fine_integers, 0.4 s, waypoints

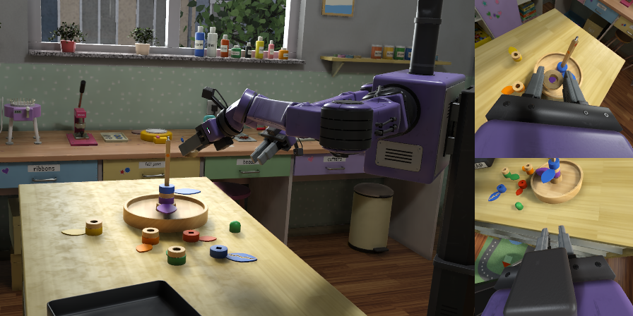R 489 11 141, 29 76 -58, 93 -36 0, 20. L 520 343 224, 81 -8 -58, -9 -100 1, 38. Camera -254 1569 543, 45 -86 -23, -88 -47 6
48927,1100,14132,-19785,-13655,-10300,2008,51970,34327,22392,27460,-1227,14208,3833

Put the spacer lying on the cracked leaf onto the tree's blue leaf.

48928,1086,14132,-19777,-13653,-10297,2008,55933,31912,27101,27812,-150,14384,2837
